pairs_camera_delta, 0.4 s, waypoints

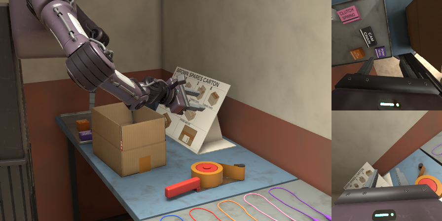R 109 -32 1489, 78 14 61, 25 82 -51, 50. L -308 -26 1867, -7 96 27, 16 28 -95, 74. Base. Camera 1511, -1 -96 -30

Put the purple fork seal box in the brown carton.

R: position x=+1 y=+1 z=+0 rotation rx=+0.1 ry=+0.0 rz=+0.1 | L: position x=-37 y=+73 z=+48 rotation rx=+2.4 ry=-13.3 rz=-9.0 | base forward=+0 left=+0 turn_left=+0.0
